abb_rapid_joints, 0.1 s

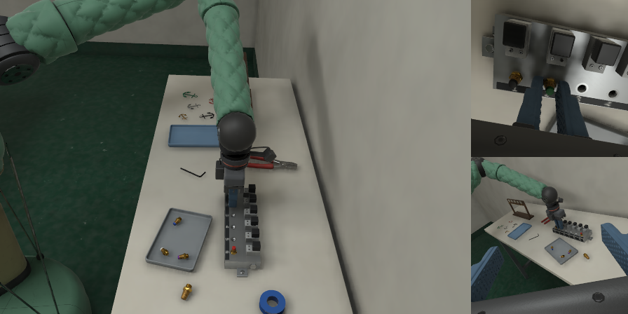R joints 47 24 -10 119 -74 82 -14, 648 -92 1227, -5 98 -19, 100 3 -9, 110. L joints -36 109 16 119 93 -64 -100, 600 511 847, 1 0 -100, 68 -73 0, 16. Torso joints 595. Camera 1085 -32 1563, -52 58 -62, 72 69 5
T_ROB_R: MoveAbsJ [47.3,23.7,-9.9,118.7,-73.8,81.8,-14.3], vmax, fine, tool0;
T_ROB_R: g_MoveTo 110.0;
T_ROB_L: MoveAbsJ [-35.7,109.0,16.2,119.4,93.1,-64.0,-99.5], vmax, fine, tool0;
T_ROB_L: g_MoveTo 15.8;
Set_torso [594.6];

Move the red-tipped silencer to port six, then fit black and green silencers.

T_ROB_L: MoveAbsJ [-35.3,109.7,15.3,119.3,93.6,-63.3,-72.9], vmax, fine, tool0;
